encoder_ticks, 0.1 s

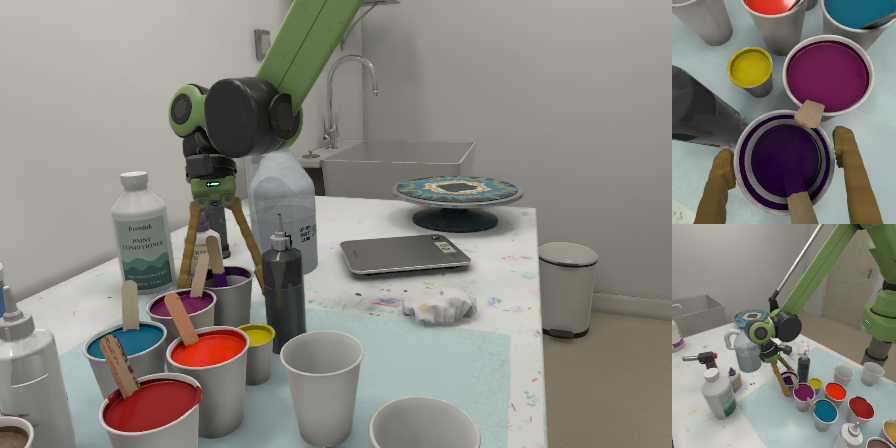R joints -43 58 139 17 110 43, 535 554 65, -46 -3 -89, -6 100 0, 96. Torso joints 354. Camera -89 527 340, 94 -19 -29, -21 -98 -3
1560,2703,3629,2245,3300,2532,96,354

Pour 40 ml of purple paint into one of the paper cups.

1558,2706,3636,2245,3301,2534,96,354
